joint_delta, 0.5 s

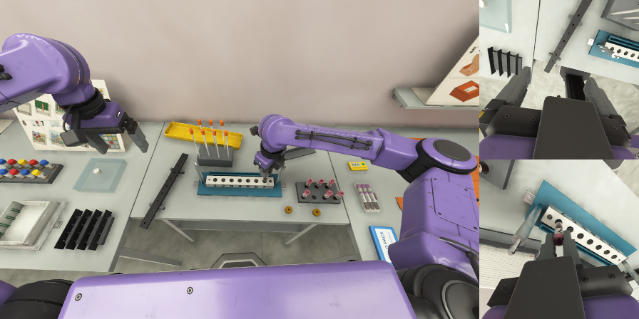R joints 84 43 89 116 -62 -106 -114, 427 -112 108, 0 0 -100, -64 77 0, 17. L joints 152 64 45 118 -27 -111 81, 415 283 291, 0 0 -100, 0 -100 0, 94. Torso joints 804. Base. Head -3 56. Camera 121 -4 647, 56 -3 -83, -5 -100 0

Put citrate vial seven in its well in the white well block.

R490498496496484509487495 B500500500 E500500
